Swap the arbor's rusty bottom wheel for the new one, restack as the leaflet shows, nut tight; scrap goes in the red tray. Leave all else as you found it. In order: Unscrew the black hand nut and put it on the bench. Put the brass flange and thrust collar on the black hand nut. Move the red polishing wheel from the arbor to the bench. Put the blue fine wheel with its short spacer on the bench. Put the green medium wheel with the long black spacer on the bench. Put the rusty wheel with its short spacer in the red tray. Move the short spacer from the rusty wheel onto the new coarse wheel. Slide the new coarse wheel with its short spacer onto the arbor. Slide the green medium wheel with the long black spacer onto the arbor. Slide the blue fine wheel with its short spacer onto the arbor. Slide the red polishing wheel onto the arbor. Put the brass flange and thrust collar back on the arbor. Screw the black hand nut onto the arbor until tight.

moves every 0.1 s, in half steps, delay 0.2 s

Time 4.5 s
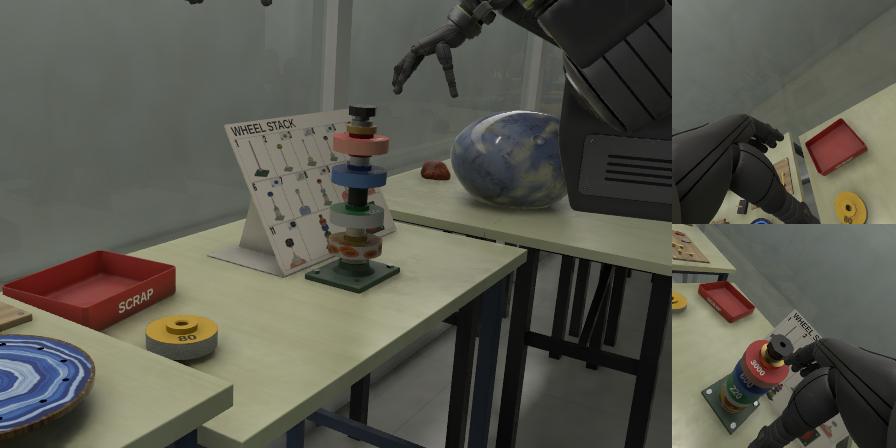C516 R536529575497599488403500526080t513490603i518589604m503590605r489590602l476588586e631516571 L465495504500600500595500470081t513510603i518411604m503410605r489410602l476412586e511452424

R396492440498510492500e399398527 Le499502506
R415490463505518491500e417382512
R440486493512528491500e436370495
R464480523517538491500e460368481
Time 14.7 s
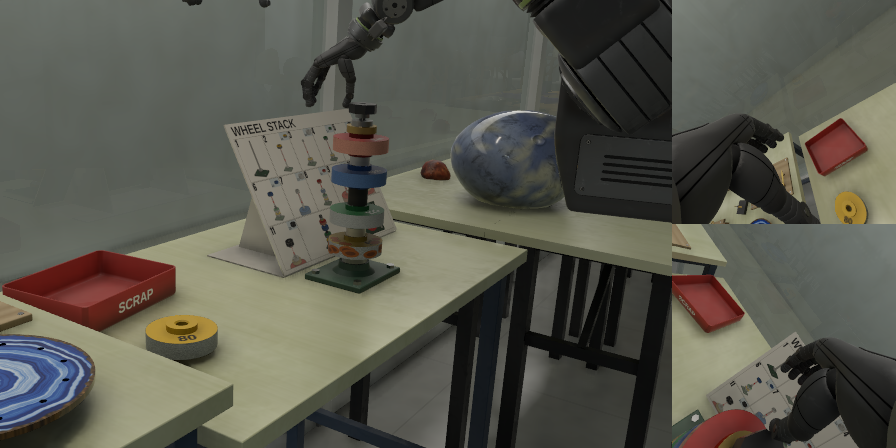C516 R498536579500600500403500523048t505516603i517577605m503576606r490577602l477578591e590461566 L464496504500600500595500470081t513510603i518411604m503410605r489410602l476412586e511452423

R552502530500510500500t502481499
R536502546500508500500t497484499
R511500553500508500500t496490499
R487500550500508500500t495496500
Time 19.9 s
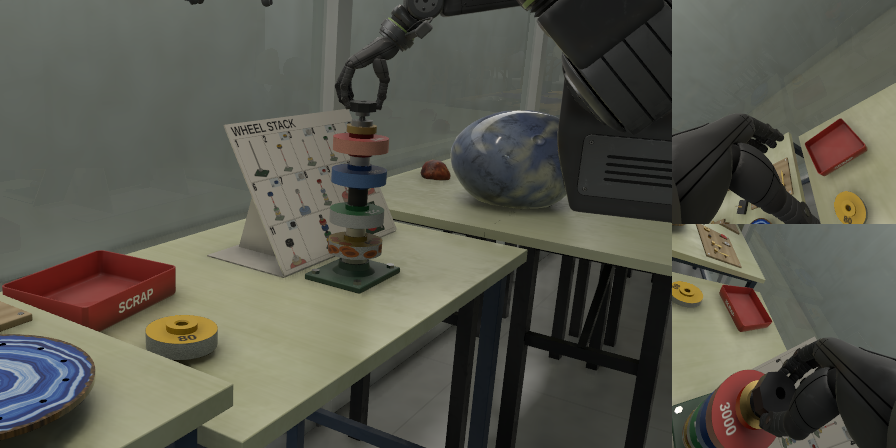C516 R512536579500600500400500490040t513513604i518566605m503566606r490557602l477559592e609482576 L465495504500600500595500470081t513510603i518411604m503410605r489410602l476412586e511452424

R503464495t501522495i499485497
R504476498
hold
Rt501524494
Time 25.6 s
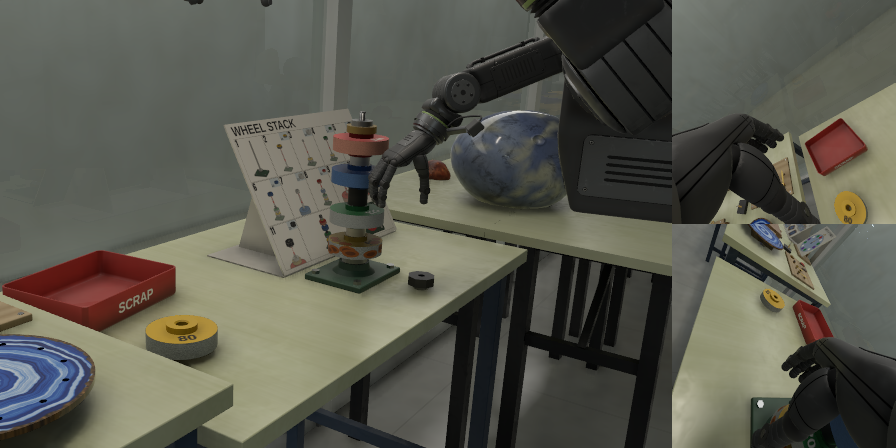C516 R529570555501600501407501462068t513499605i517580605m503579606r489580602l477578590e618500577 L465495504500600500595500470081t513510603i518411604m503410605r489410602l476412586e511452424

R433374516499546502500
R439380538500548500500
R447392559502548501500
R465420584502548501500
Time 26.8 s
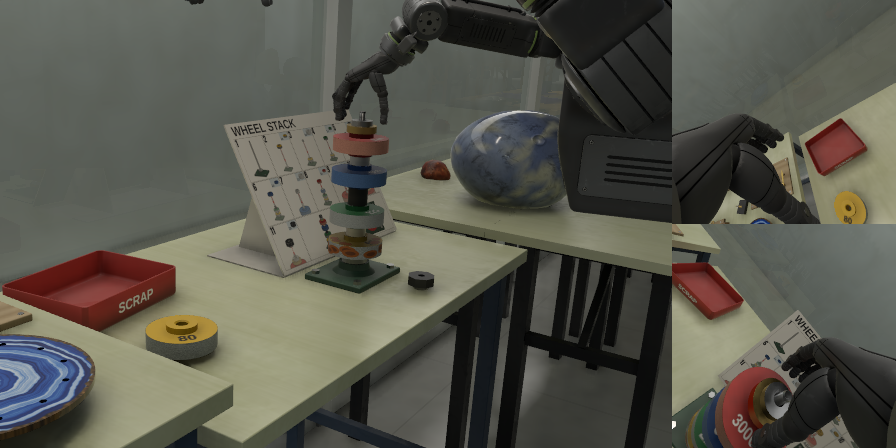C516 R512543578500600500406500533068t513499605i517580605m503579606r489580602l477578590e609507580 L465495504500600500595500470081t513510603i518411604m503410605r489410602l476412586e511452424

R502502497
R502500497
hold
hold
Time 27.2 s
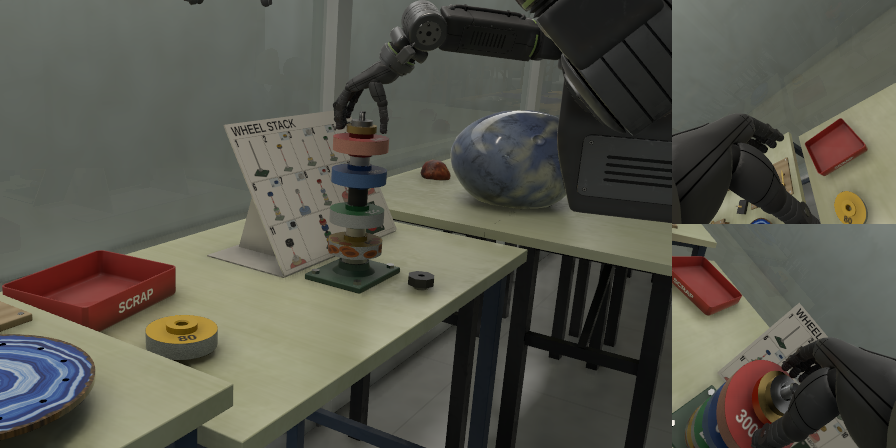C516 R512546579500600500406500534068t513499605i517580605m503579606r489580602l477578590e609507580 L465495504500600500595500470081t513510603i518411604m503410605r489410602l476412586e511452424

Rt500502500i500497500m500498500r500497500l499494502
Rt500508500i500492500m500492500r500491500l499490502
Rt500511500i500488500m500488500r500488500
Rt500511500i501488500m500488500r500488500l500495500
Rt500511500i501490500m500493500r500495500l500496500
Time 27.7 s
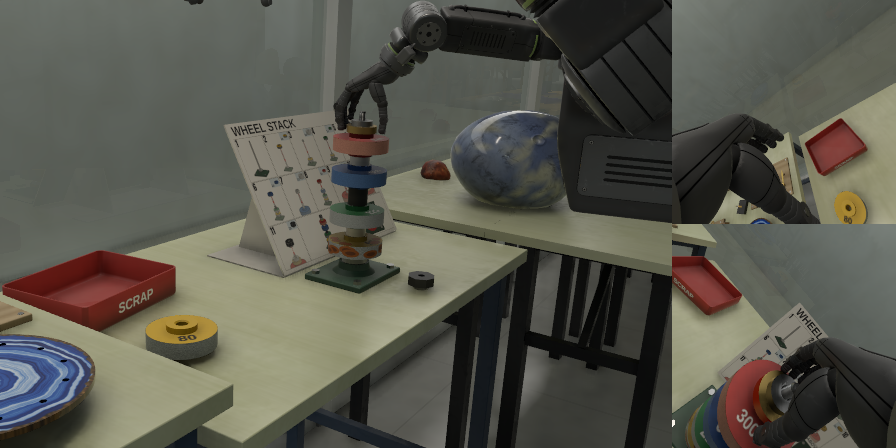C516 R512546579500600500406500534058t513503605i517574605m503574606r490574602l477571592e609507580 L465495504500600500595500470081t513510603i518411604m503410605r489410602l476412586e511452424

Rt500504500i500498500m500499499r500497500l500498500
Rt501517498i499493499m500497498
Rt502529494i499487498m501493498
R502496497t502531493i499484497m501491498
R499484497t503531492i500480497m501488498r500498500l500499500
R499470497i500479496m500487498r500496500l500497500
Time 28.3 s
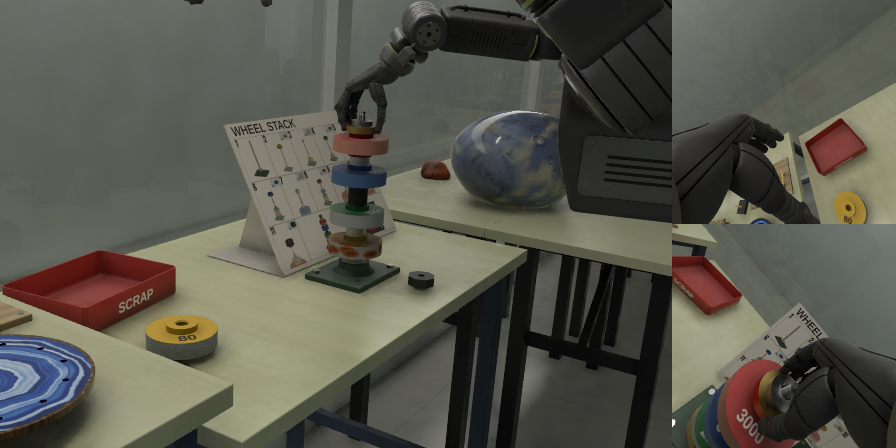C516 R512546579500600500406500534047t513510605i517569605m503569605r490565602l476566592e609507580 L465495504500600500595500470081t513510603i518411604m503410605r489410602l476412586e511452424

R500450496
R502438497t503531492
R503440495
R502448497
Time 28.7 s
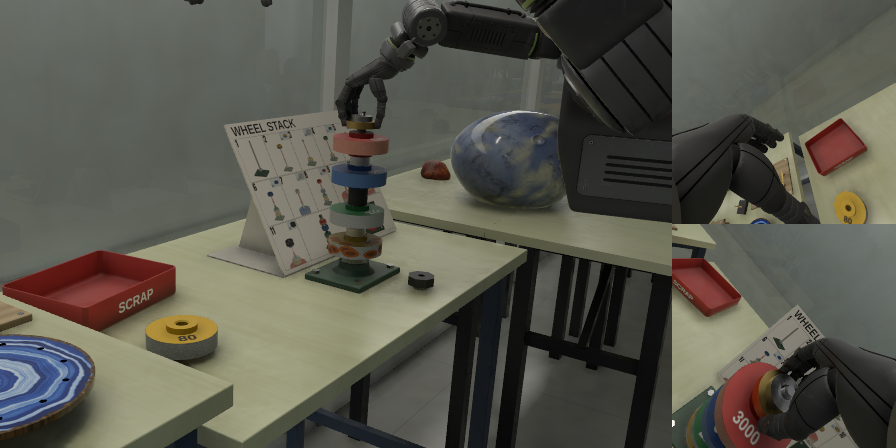C516 R512542579500600500406500534046t513510605i518569605m503568605r489562602l476564592e609507580 L465495504500600500595500470081t513510603i518411604m503410605r489410602l476412586e511452424

R502466497
hold
hold
hold
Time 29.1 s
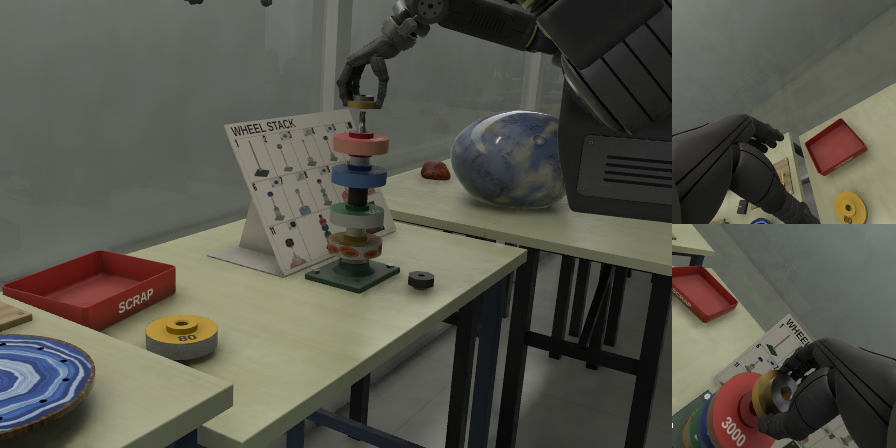C516 R512534579500600500406500534045t513510605i519569605m503568605r489562602l476564592e608507580 L465495504500600500595500470081t513510603i518411604m503410605r489410602l476412586e511452424

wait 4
R502496497
hold
Rt501532491i498480496m502489497
hold
Rr500496499
hold
R509490501
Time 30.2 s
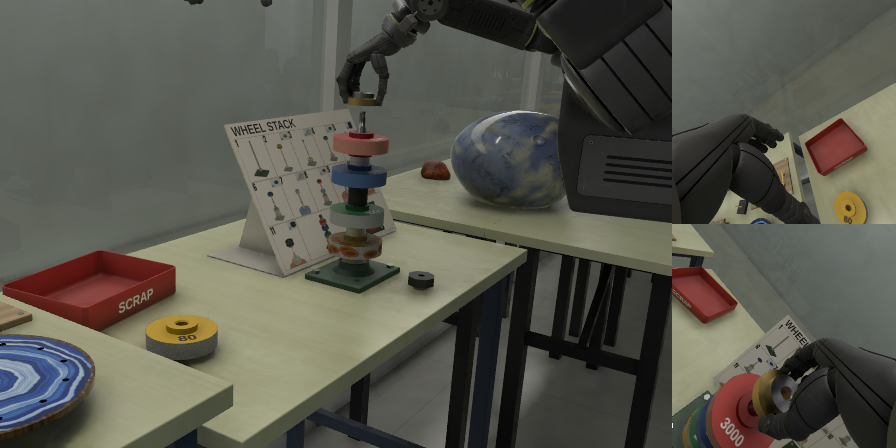C516 R512533579500600500406500534046t513510605i518569605m503569605r489562602l476564592e607507580 L465495504500600500595500470081t513510603i518411604m503410605r489410602l476412586e511452424

R520480509503502499500
R542478524503504499500
R568484539503506499500
R590506545501508498500
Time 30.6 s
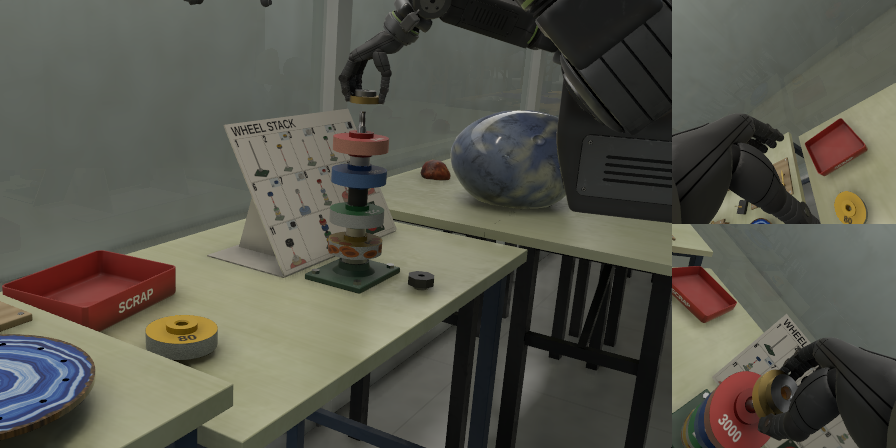C516 R514532580500600500406500535046t513510605i518569605m503569605r489560602l476564592e608506580 L465495504500600500595500470081t513510603i518411604m503410605r489410602l476412586e511452424

R602532539501508498500
R601558521501510498500
R590582501503510499500
R573598478503510499500
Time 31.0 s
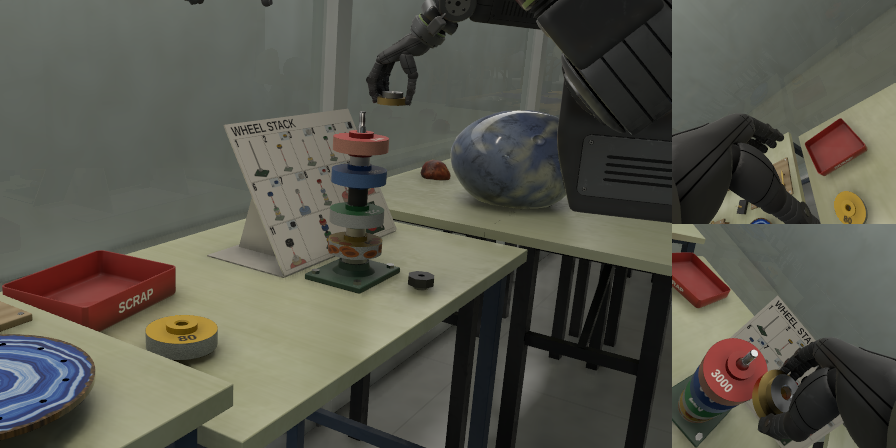C516 R528535587501600501408500539046t513510604i518569605m504569605r489560602l476564592e622495575 L465495504500600500595500470081t513510603i518411604m503410605r489410602l476412586e511452424

R555608460501510498500t502532492r501499500e523488484
R540612447501512498500
R527614442501512498500
R520616438501512498500
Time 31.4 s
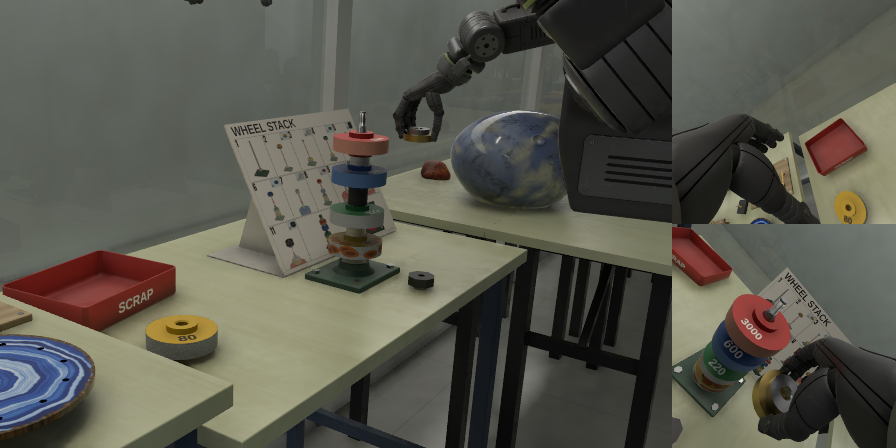C516 R539551584501600503410500544046t513510605i518569605m504568605r489561602l476564592e632486569 L465495504500600500595500470081t513510603i518411604m503410605r489410602l476412586e511452424

R513616438501512498500
R510618443500512500500
R507620448502512501500
R506620457502512501500
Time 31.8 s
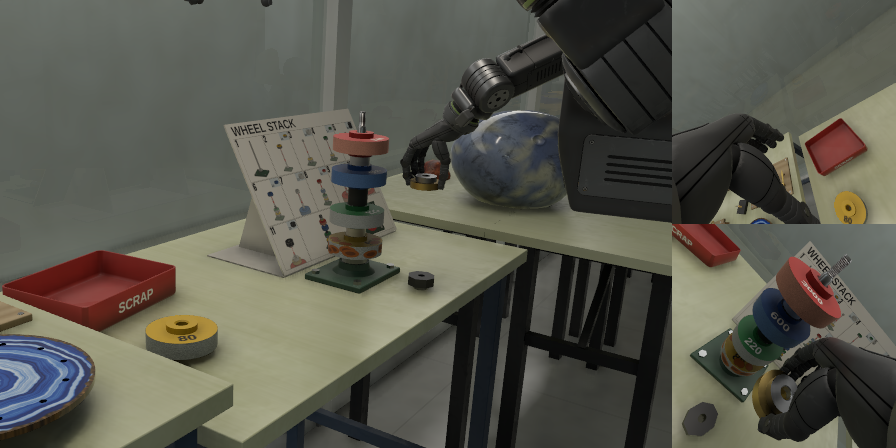C516 R542571575503600503414501551046t513510605i518569605m504568605r490561602l476564592e629492572 L465495504500600500595500470081t513510603i518411604m503410605r489410602l476412586e511452424

R506618466503512499500
R504604477503510499500
R504582486502508501500
R505554491500506500500
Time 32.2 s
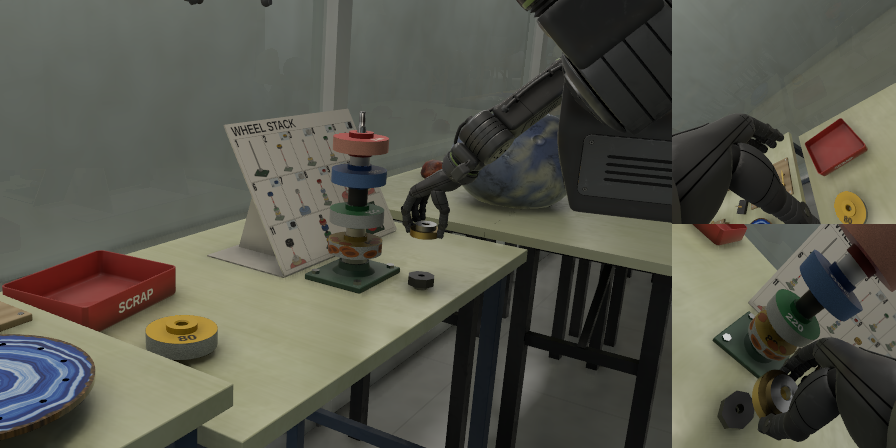C516 R543592568503600503417500556046t513510605i518569605m504568605r490561602l476564592e620503577 L465495504500600500595500470081t513510603i518411604m503410605r489410602l476412586e511452424

R503528495500504500500
hold
hold
hold
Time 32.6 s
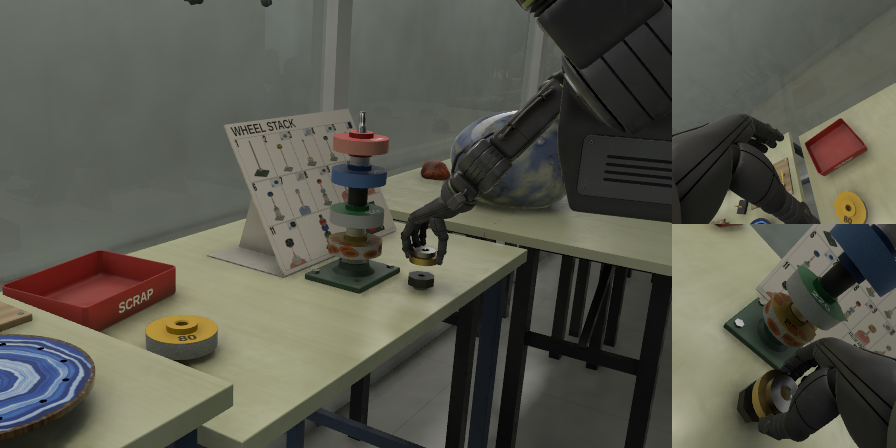C516 R543601567503600503419500559046t513510605i518569605m504568605r490561602l476564592e615510578 L465495504500600500595500470081t513510603i518411604m503410605r489410602l476412586e511452424

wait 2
R501510498499500502500
R500524500498500503500
R500534500495500504500
R500532500
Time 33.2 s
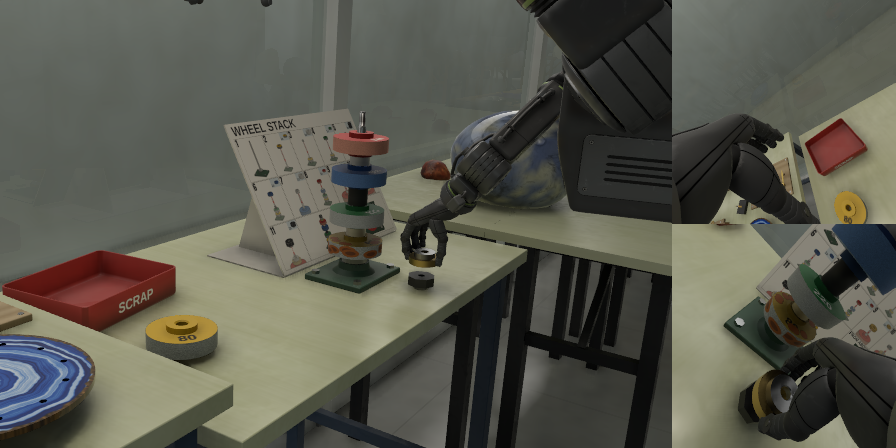C516 R543602567502600503419500559046t513510605i518569605m504568605r490561602l476564592e614511578 L465495504500600500595500470081t513510603i518411604m503410605r489410602l476412586e511452424

R501522498
hold
hold
hold
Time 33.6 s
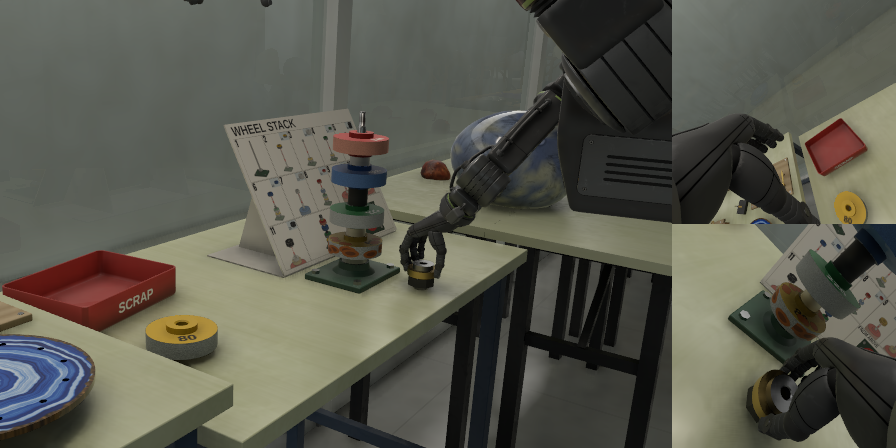C516 R543608568501600501419500559046t513510605i518569605m504568605r490561602l476564592e613513579 L465495504500600500595500470081t513510603i518411604m503410605r489410602l476412586e511452424

hold
Rt501517498i499490499m500494499
R501496498t500501500i500499500m500499500r500499500
Rt500499500i500501500m500501500r500501500l500501500
R501492498t500499500i500502500m500502500r500502500l500502500
R500478500499502502500t500499500i500502500m500503500r500503500l500503500
R498458503496504502500t500498500i500503500m500503500r500504500l500504500
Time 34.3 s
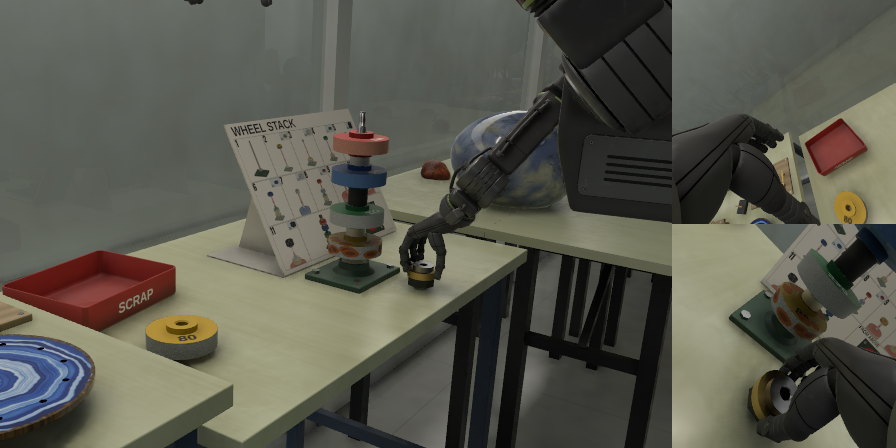C516 R543608568501600501419500559049t513508605i518570605m503569605r490561602l476564592e612514579 L465495504500600500595500470081t513510603i518411604m503410605r489410602l476412586e511452424

R493430519490512506500t500492499i500508500m500508500r500512500l500510500
R490408538482520508500t500488499i500513500m500512500r500516501l501513498
R484394555476526514500t500488500i500513500m500514500r500516500l501513496
R480388567472528516500m500508499r500511499l500509496
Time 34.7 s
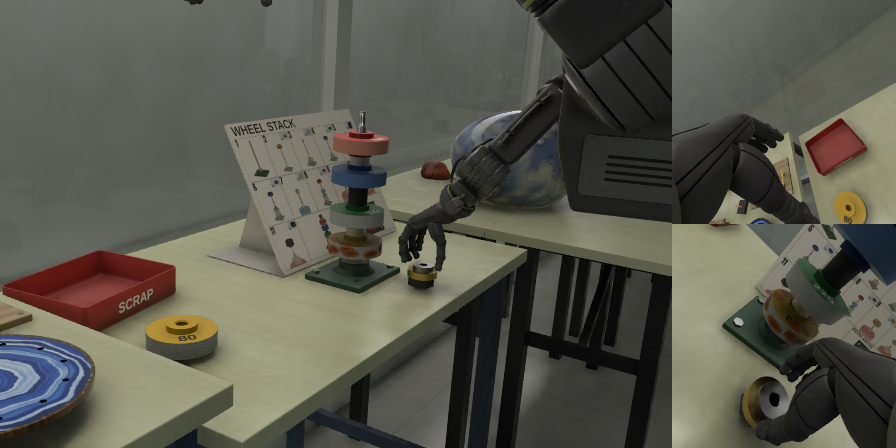C516 R542602569500600499421500561057t513504605i518574605m503574605r490567602l476570592e615510578 L465495504500600500595500470081t513510603i518411604m503410605r489410602l476412586e511452424

R477384572471526518500i500501500m500503500r500507499l500506497e549446480
R474382573471522518500r500504500e542456480
R470380568471520518500
R467380562470518520500
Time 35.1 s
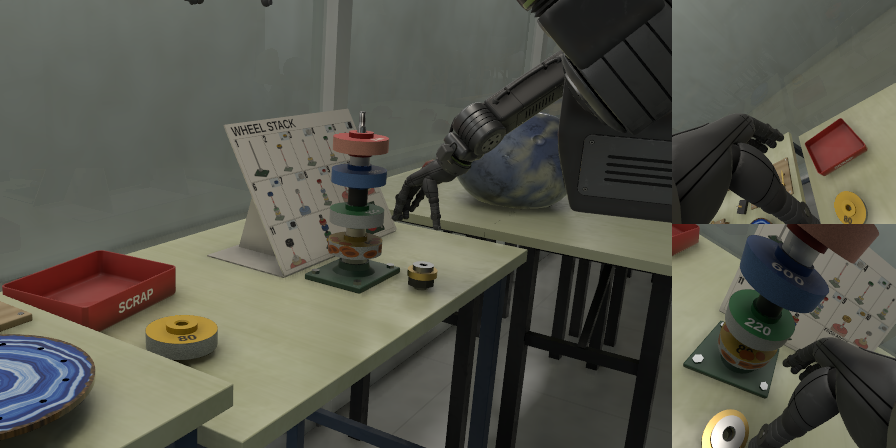C516 R539585578491598485431505572080t513493604i518586605m503586605r489584602l477583588e623499576 L465495504500600500595500470081t513510603i518411604m503410605r489410602l476412586e511452424

R459378548468514519500
R450378534468510519500
R439382513468506519500
R428390493467504520500
